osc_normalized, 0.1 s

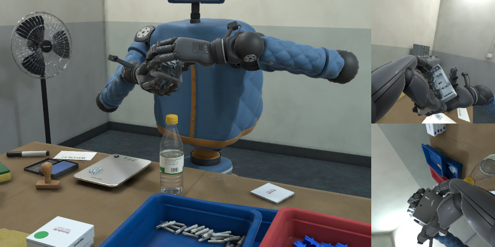R 491 239 354, 5 78 62, 46 54 -70, 96, tips 17 -13 122, 29 106 123, 6 107 125, -18 107 121. L 483 248 358, -1 -84 -54, -88 26 -39, 83, tips 16 2 124, 28 -96 124, 6 -97 124, -17 -97 121. Camera 1238 995 500, -71 -64 -28, -67 74 1

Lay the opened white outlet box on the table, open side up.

[0.000, 0.000, 0.000, 0.000, 0.000, 0.000, -1.00, 0.000, 0.000, 0.000, 0.000, 0.000, 0.000, 0.000, 0.000, 0.000, 0.000, 0.000, 0.000, 0.004, 0.004, 0.006, 0.000, 0.000, 0.000, -0.41, 0.000, 0.000, 0.000, 0.000, 0.000, 0.000, 0.000, 0.000, 0.000, 0.000, 0.000, 0.000]
